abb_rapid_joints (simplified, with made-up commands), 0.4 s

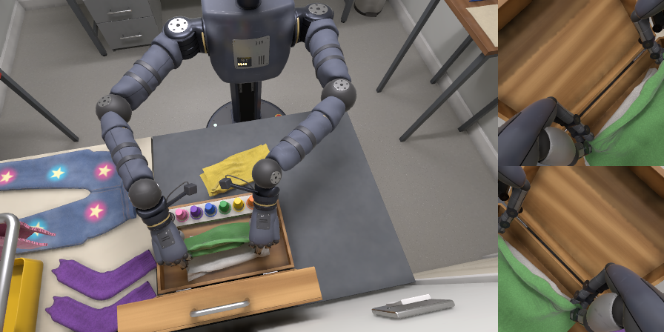R joints 87 43 -78 68 76 -51 11, 743 -269 80, 18 6 -98, 94 27 19, 0, tips 15 37 126, 23 52 126, 6 52 127, -10 43 56, -22 42 51. L joints 95 0 -94 53 60 -56 53, 735 -73 78, 19 -4 -98, -96 20 -19, 0, tips 15 -38 125, 26 -49 125, 9 -50 127, -10 -43 56, -22 -42 51. Torso joints 517. Base. Camera 855 -103 863, -41 5 -91, 14 99 -1
T_ROB_R: MoveAbsJ [86.8,42.6,-77.8,68.2,75.9,-51.1,11.0], v10, fine, tool0;
T_ROB_R: g_MoveTo 0.0;
T_ROB_R: Set_thumb [14.8,37.2,125.6];
T_ROB_R: Set_index [22.9,51.9,126.0];
T_ROB_R: Set_middle [6.4,51.7,127.2];
T_ROB_R: Set_ring [-10.0,43.0,55.9];
T_ROB_R: Set_little [-21.8,41.9,51.0];
T_ROB_L: MoveAbsJ [95.4,0.0,-94.0,53.3,60.3,-56.3,52.8], v10, fine, tool0;
T_ROB_L: g_MoveTo 0.0;
T_ROB_L: Set_thumb [15.3,-38.2,125.2];
T_ROB_L: Set_index [25.9,-49.0,125.1];
T_ROB_L: Set_middle [8.6,-50.5,126.7];
T_ROB_L: Set_ring [-10.0,-42.7,55.9];
T_ROB_L: Set_little [-21.7,-41.7,51.3];
Set_torso [517.1];
Set_base [0.0,0.0,0.0];

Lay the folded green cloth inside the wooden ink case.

T_ROB_R: MoveAbsJ [84.5,41.3,-77.3,65.4,75.2,-46.8,9.5], v60, fine, tool0;
T_ROB_R: Set_thumb [18.0,65.8,113.7];
T_ROB_R: Set_index [20.3,39.4,120.9];
T_ROB_R: Set_middle [5.2,36.2,118.2];
T_ROB_R: Set_ring [-10.4,42.6,55.8];
T_ROB_R: Set_little [-21.1,41.1,51.7];
T_ROB_L: MoveAbsJ [93.2,-1.1,-94.6,50.1,57.9,-52.6,52.9], v60, fine, tool0;
T_ROB_L: Set_thumb [17.7,-64.5,114.2];
T_ROB_L: Set_index [21.2,-39.3,121.0];
T_ROB_L: Set_middle [4.3,-36.5,118.6];
T_ROB_L: Set_ring [-10.2,-43.0,55.8];
T_ROB_L: Set_little [-21.0,-41.3,51.5];
